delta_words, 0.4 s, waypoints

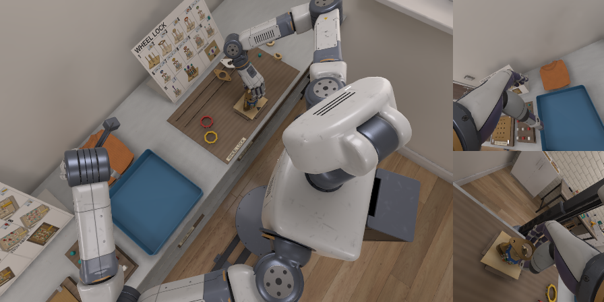R 82 920 601, -6 100 -7, 80 1 -59, 49, tips 15 14 124, 21 78 126, 4 78 125, -13 72 122, -28 75 109. L -371 637 180, 0 100 0, 94 0 -35, 96, tips 15 12 123, 21 -106 124, 4 -106 125, -13 -107 122, -28 -104 102. Base. Camera 1880, -3 94 33, 100 3 0

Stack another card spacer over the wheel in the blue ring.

R down 3 close 15t500507499i500496499m500498499r500500500l500500500 L right 0
